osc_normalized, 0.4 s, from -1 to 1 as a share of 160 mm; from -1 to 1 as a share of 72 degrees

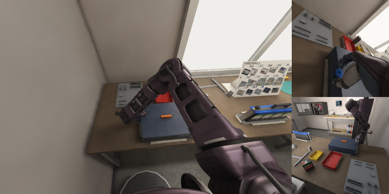R 461 -41 101, 0 0 -100, 76 -65 0, 37, tips 10 15 104, 21 63 105, 5 64 105, -9 35 49, -19 34 45. Base. Head -12 48. Camera 129 -17 668, 65 -14 -74, -21 -98 0

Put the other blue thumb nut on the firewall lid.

[-0.005, -0.007, 0.002, -0.001, 0.001, 0.410, 0.07, 0.001, 0.013, 0.001, 0.000, 0.000, 0.000, 0.007, -0.009, 0.000, 0.000, -0.008, 0.021, 0.000, 0.000, 0.008, 0.000, 0.000, 0.000, 0.000, 0.000]
